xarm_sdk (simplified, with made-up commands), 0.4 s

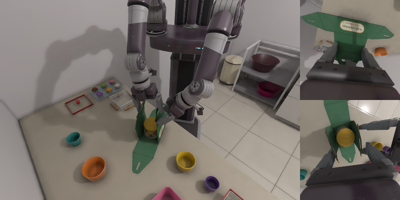R 523 -104 168, 2 21 -98, 7 97 21, 94. L 520 -44 139, -4 -60 -80, 100 -7 0, 76. Base. Camera 1015 53 666, -72 -23 -65, -27 96 -4
right.set_servo_cartesian([522.8, -104.1, 168.5, 167.8, 0.4, 175.7])
right.set_gripper_position(850)
left.set_servo_cartesian([519.7, -44.5, 139.3, -179.8, 37.2, 86.1])
left.set_gripper_position(684)
base.move(0.0, 0.0, 0.0)

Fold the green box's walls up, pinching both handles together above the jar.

right.set_servo_cartesian([522.8, -101.8, 158.8, 172.8, 0.6, 175.7])
left.set_servo_cartesian([519.4, -43.4, 139.4, -179.8, 37.3, 86.0])
